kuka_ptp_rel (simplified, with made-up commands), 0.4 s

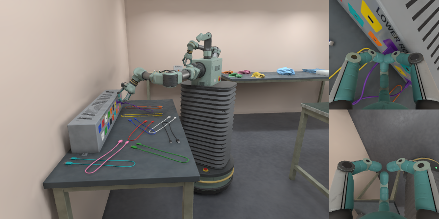R joints 147 71 -120 118 -121 115 24, 419 -411 269, 35 -13 -93, -87 32 -37, 13, tips 0 -14 133, 12 7 133, -12 7 133. L joints 119 95 -117 110 -152 91 21, 418 642 108, 41 44 -80, 74 35 58, 0, tips 0 6 133, 6 -3 134, -6 -3 134. Torso joints 272. Base. Camera -594 1687 487, 50 -81 -30, -85 -52 -2

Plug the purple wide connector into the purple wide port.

R: PTP_REL {A1 -1.22, A2 -0.93, A3 0.29, A4 0.46, A5 -0.30, A6 -0.44, A7 3.42}
R: GRIP(13.1)
L: PTP_REL {A1 -0.06, A2 0.33, A3 0.06, A4 0.52, A5 -0.25, A6 0.18, A7 0.11}
L: GRIP(24.0)
SET_base({forward -0.3, left -0.2, turn_left 0.03})
